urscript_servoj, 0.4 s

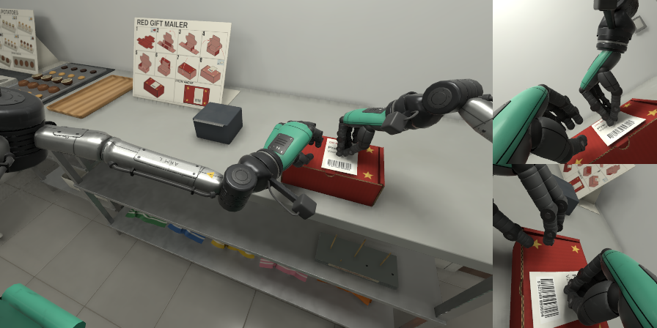R joints 73 30 -64 82 79 -60 -11, 585 -16 968, 2 11 -99, 57 82 10, 0, tips 14 43 120, 22 51 126, 3 47 124, -13 51 121, -28 53 110. L joints 92 53 -111 128 -22 -58 113, 523 53 1004, 68 -30 -67, -66 15 -74, 15, tips 15 -32 124, 22 -62 125, 4 -62 125, -12 -63 122, -28 -64 110. Torso joints 266. Base. Head 22 38. Camera 122 33 1325, 66 29 -69, 37 -93 -4
servoj([1.2802, 0.5231, -1.1087, 1.4359, 1.3716, -1.0400, -0.1876]) # right
rq_move(255) # right
set_thumb([0.014, 0.043, 0.120]) # right
set_index([0.022, 0.051, 0.126]) # right
set_middle([0.003, 0.047, 0.124]) # right
set_ring([-0.013, 0.051, 0.121]) # right
set_little([-0.028, 0.053, 0.110]) # right
servoj([1.6041, 0.9313, -1.9414, 2.2331, -0.3890, -1.0136, 1.9708]) # left
rq_move(214) # left
set_thumb([0.015, -0.032, 0.124]) # left
set_index([0.022, -0.062, 0.125]) # left
set_middle([0.004, -0.062, 0.125]) # left
set_ring([-0.012, -0.063, 0.122]) # left
set_little([-0.028, -0.064, 0.110]) # left
set_torso([0.266])
set_base([0.000, 0.000, 0.0000])
set_head([0.3828, 0.6646])

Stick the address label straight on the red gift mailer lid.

servoj([1.2728, 0.5222, -1.1134, 1.4302, 1.3709, -1.0380, -0.1910]) # right
set_thumb([0.013, 0.042, 0.120]) # right
set_middle([0.002, 0.052, 0.126]) # right
servoj([1.7432, 1.0207, -1.9635, 2.0763, -0.1166, -0.4686, 1.9159]) # left
set_thumb([0.015, -0.031, 0.124]) # left
set_base([0.000, 0.000, 0.0001])
set_head([0.3817, 0.6646])
